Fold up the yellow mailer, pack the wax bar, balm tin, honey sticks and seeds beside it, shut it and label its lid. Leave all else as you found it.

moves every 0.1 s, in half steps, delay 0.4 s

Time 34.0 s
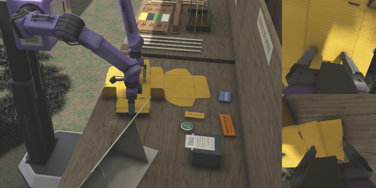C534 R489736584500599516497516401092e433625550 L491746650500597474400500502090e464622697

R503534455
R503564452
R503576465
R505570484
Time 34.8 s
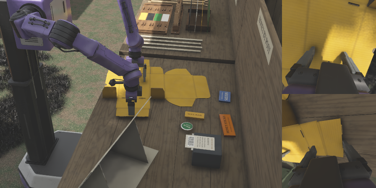C534 R489740580500597524497524403090e431632545 L491746650500597474400500502090e464622697

R506506499
hold
R507506500
R506508502502500501500
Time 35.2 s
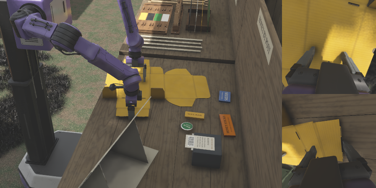C534 R489743580501597524497524403090e431633545 L491746650500597474400500502090e464622697

R506510505503498500500
R507508510504498501500
R507504518506500499500
R507488520507500500500e492502491
R506472522510500500500
R506458529
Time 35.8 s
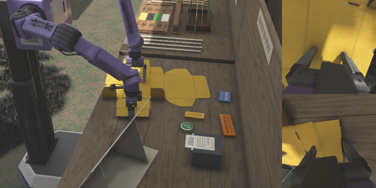C534 R489744581501597525498525403090e432634545 L491746650500597474400500502090e464622697

R506452542
R506446559
R508444573
R508448583502500501500
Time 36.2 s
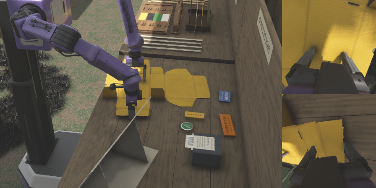C534 R489740583501596529498529404092e430633544 L491747650500597474400500502090e464622697

R508456590499500502500
R509466596e529464549
R508474600496500502500e533470557
R508480603494500501500e535476561
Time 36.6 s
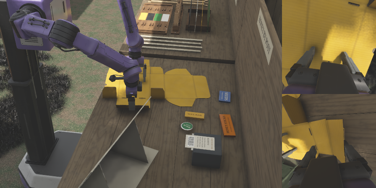C534 R489732591501596529498529404090e431627546 L491746650500597474400500502090e464622697

R508488600494500501485e536480566
R508500590
R508514580500500500481
R508528566
